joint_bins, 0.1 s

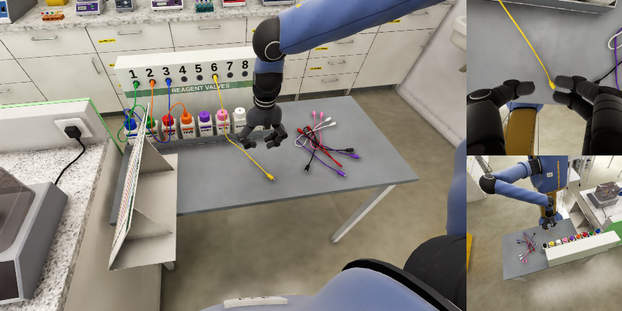R joints 116 43 -127 125 -66 5 -99, 617 -249 932, 0 -2 -100, -7 -100 2, 30, tips 0 -27 159, 15 26 160, -15 26 160. Torso joints 697. Base. Camera 131 -25 1508, 62 -16 -77, -25 -97 0

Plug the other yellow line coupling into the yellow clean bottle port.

127 131 126 132 129 124 102 51 128 128 128 128 128 128 128 128 128 128 128 128 128
